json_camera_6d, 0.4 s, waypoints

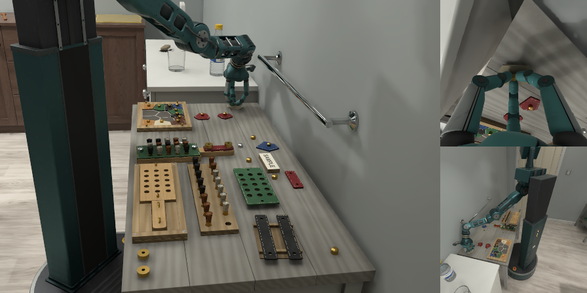R 56 -175 1650, -5 90 43, 25 43 -87, 8, tips 0 -12 152, 11 6 152, -10 6 152. Base. Camera 576, 5 -90 -43
{"arm": {"position": [0.056, -0.175, 1.650], "rotation": [0.967, -0.069, 0.246, 0.251, 0.429, -0.867], "gripper": 0.008, "thumb": [0.000, -0.012, 0.152], "index": [0.011, 0.006, 0.152], "middle": [-0.010, 0.006, 0.152]}, "base": [0.000, 0.000, 0.000]}

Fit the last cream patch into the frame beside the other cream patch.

{"arm": {"position": [0.061, -0.265, 1.607], "rotation": [0.967, -0.069, 0.246, 0.251, 0.430, -0.867], "gripper": 0.000, "thumb": [0.000, -0.007, 0.150], "index": [0.004, 0.002, 0.148], "middle": [-0.003, 0.002, 0.148]}, "base": [0.000, 0.000, -0.001]}
